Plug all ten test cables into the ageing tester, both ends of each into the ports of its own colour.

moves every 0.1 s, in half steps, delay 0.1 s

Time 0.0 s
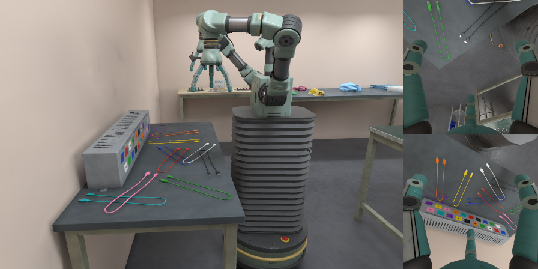C518 R506520606500600500497500400142t500418647i571541647m429541647e533483668 L512534504500600500503500600142t500582647i571459647m429459647e580484489

R502498502 L502496502
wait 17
R503498506t500501500i499500500m501500500
R502502514500498500500t500509500i492496500m508496500
R502506526500496500500t500512500i490494500m510494500
R502512540504488499500t500511500i491494500m509494500 L503498504
R501516550506482501500t500508499i491495499m509495499
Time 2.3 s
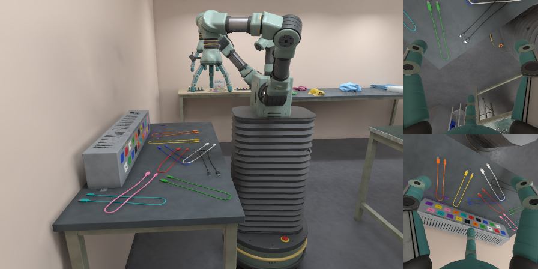C518 R506521608500600500498500400128t500428647i562536647m438536647e533483671 L512534504500600500503500600142t500582647i571459647m429459647e580484489

R500520561508476501500t500506500i491495500m509495500
R499522567508474501500t500505500i491495500m509495500
R498524575508474501500t500506500i490494500m510494500
R499524579506476501500t500507500i490494500m510494500
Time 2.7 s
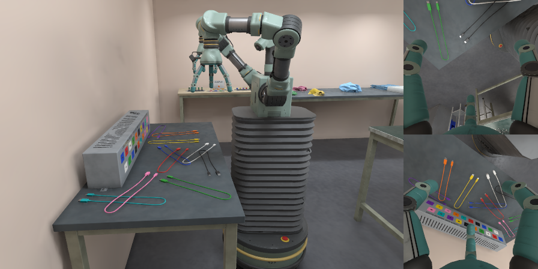C518 R506524618500600505512505401107t500436647i552530647m448530647e534484679 L512534504500600500503500600142t500582647i571459647m429459647e580484489

R499526579506476501500t500508500i490494500m510494500
R499526579508476503500t500508500i490494499m510494499
R499526579508474503500t500508500i490494495m510494495
R499526579508474503500t500508500i490494491m510494491
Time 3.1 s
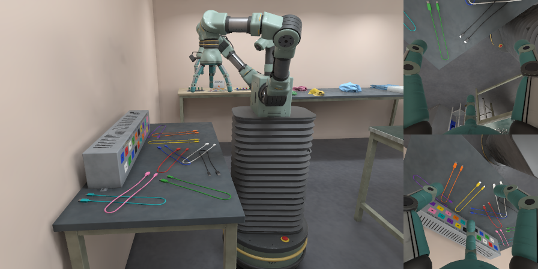C518 R505529632497600509526509404082t500445647i540523646m460523646e536486690 L512534504500600500503500600142t500582647i571459647m429459647e580484489

R499526579508474503500t500508500i488493487m512493487
R499526581508476503500t500511495i490494490m510494490
R499526581506476503500t500512492i490495494m510495494
R499526579506476503500t500512489i491495498m509495498
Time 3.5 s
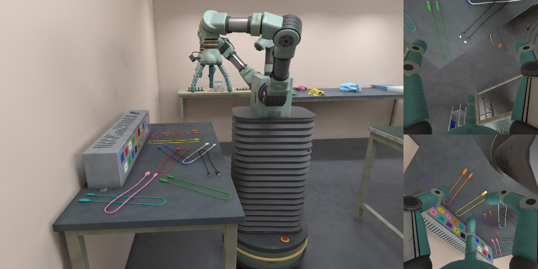C518 R504533643495599513539514409057t500454646i528516634m472516634e538488698 L512534504500600500503500600142t500582647i571459647m429459647e580484489

R499526579506474503500t500513490i489494500m511494500
R499526579507474505500t500510493i490494500m510494500
R499526579507474505500t500508497i496497500m504497500
R499526579507476505500t500505499i496497499m504497499
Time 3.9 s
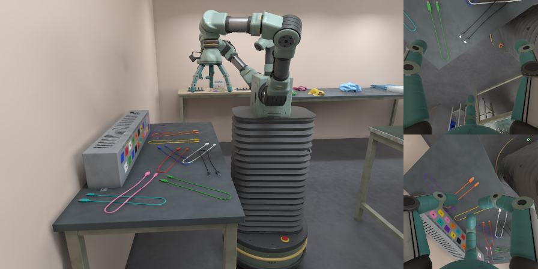C518 R503538657491598515552518416029t500471634i517510633m483510633e543492709 L512534504500600500503500600142t500582647i571459647m429459647e580484489

R499526579507476505500t500505500
R499526581507476505500t500504500i498499500m502499500
R499526579507474505500t500507500
R499526579507474505500t500506500
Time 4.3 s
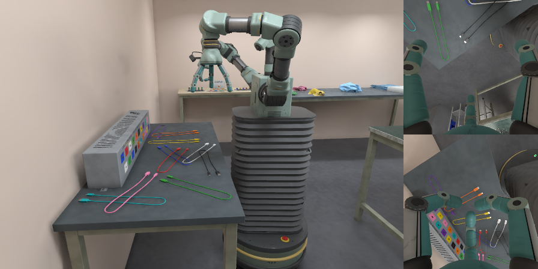C518 R503543670485597517563522425019t500477633i513507632m487507632e549497719 L512534504500600500503500600142t500582647i571459647m429459647e580484489

R499526579507474505500t500506500
R499526579505474507500t500501499i499499499m501499499
R499528579505476507500t500503497i494497496m506497496
R499528579505476507500t500502500i499500500m501500500
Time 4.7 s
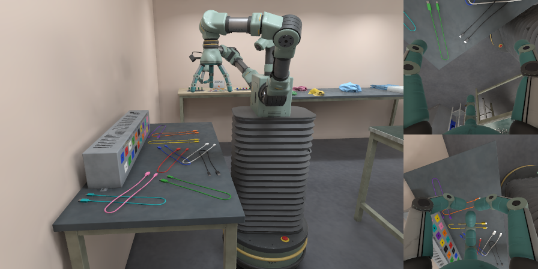C518 R502549686478596517574528438014t500483632i513507632m487507632e559505731 L512534504500600500503500600142t500582647i571459647m429459647e580484489

R499526577505476507500t500504499i496498498m504498498
R500524575505474507500t500507497i493496495m507496495
R499522569505474507500t500500501i502501501m498501501
R501520563505476507500
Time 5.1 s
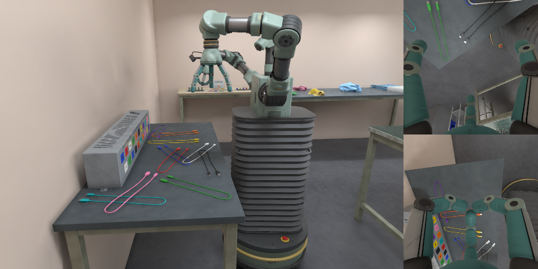C518 R501553697473595517580532449005t500487631i508505630m492505630e565511737 L512534504500600500503500600142t500582647i571459647m429459647e580484489

R501518552505476507500
R500516546503478506500i503502502m497502502
R501512538503484504500
R500508532
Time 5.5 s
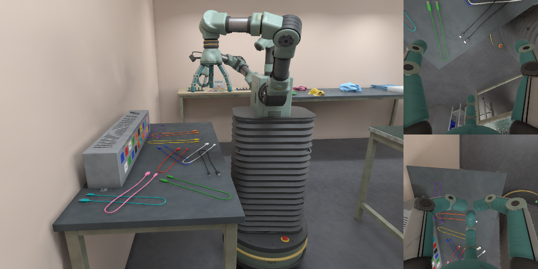C518 R501557708466593514586537463012t500486633i512507632m488507632e573521744 L512534504500600500503500600142t500582647i571459647m429459647e580484489

R501504520
hold
hold
hold
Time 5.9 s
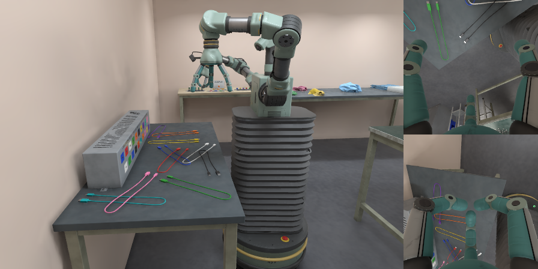C518 R500558711466593514586537465013t500486633i512507633m488507633e574523745 L512534504500600500503500600142t500582647i571459647m429459647e580484489

hold
hold
R504496497
R504494497
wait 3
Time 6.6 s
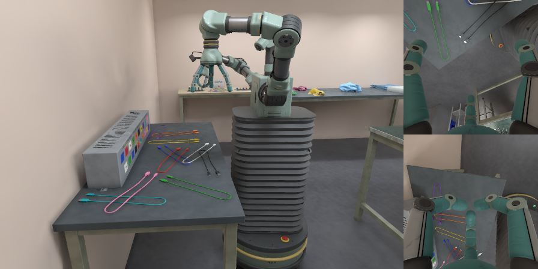C518 R501558711466593514586537465013t500486633i512507633m488507633e574523745 L512534504500600500503500600142t500582647i571459647m429459647e580484489

hold
L504498497
L505498495500496502500
L507496491502492502500
L507496489503486504500
L508496485505480505500
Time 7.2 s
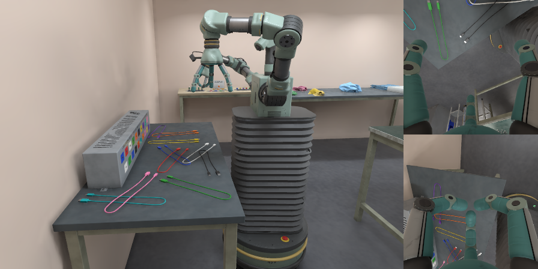C518 R501558711466593514586537465013t500486633i512507633m488507633e574522745 L513534503500600501501499600142t500582647i571459647m429459647e581484488

L511498480505474507500
L513498474507468507500
L514498470509464509500
L516498468511460509500
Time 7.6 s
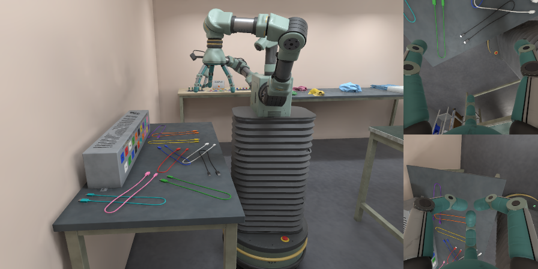C518 R501558711466593514586537465013t500486633i512507633m488507633e574522745 L514534500495600504485496599142t500582647i571459647m429459647e584487486

L518500467513454508500
L517502465517450508500
L517506463519446509500
L515508464521444509500e531552461
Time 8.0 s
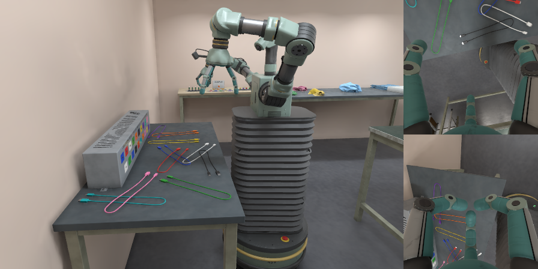C518 R501558711466593514586537465013t500486633i512507633m488507633e574522745 L516534495488599510459486590142t500582647i571459647m429459647e590492481

L515512464523440507500e529558460
L511514466527438504500
L510518468531436504500
L506520471533436504500
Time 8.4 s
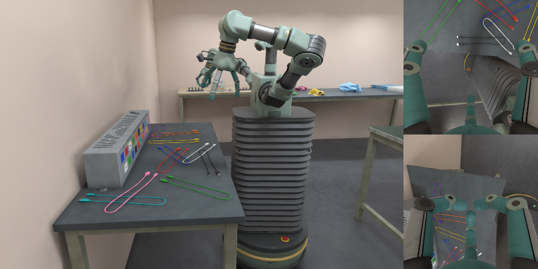C518 R501558711466593514586537465013t500486633i512507633m488507633e574522745 L518537488478595520428470563142t500582647i571459647m429459647e597504473

L503522475536436501500e515574464
L497524480538436499500e507578465
L490526487542436494500e499582466
L485526494543436492500e492580469
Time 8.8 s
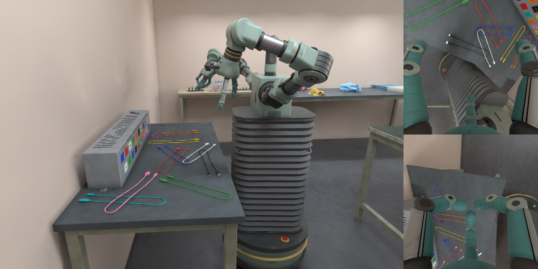C518 R501558711466593514586537465013t500486633i512507633m488507633e574523745 L517540485469590530413461529142t500582647i571459647m429459647e600514468

L478526501545436490500e484580472
L473524508547438487500e476580475
L466520515548442485500e465580479
L461516524550446483500e455576482
